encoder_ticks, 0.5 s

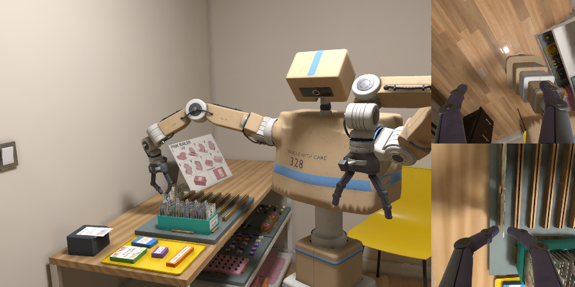R joints -51 129 -14 59 -42 53 -23, 268 -695 132, -19 -1 -98, -46 88 8, 14, tips 0 -15 145, 0 15 147. L joints 144 46 -109 129 -83 40 -101, 287 291 295, 0 0 -100, 0 -100 0, 126, tips 0 75 146, 0 -74 147. Torso joints 480. Base. Camera 1202 824 659, -63 -76 -18, -77 64 -5
1465,3511,1886,2723,1568,2647,1789,14,0,-15,145,0,15,147,3688,2572,807,3519,1098,2504,904,126,0,75,146,0,-74,147,480,0,0,2048

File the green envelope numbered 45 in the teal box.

1465,3509,1889,2726,1568,2641,1791,5,0,-11,146,0,10,147,3688,2571,807,3519,1098,2504,905,126,0,75,146,0,-74,147,480,0,0,2048
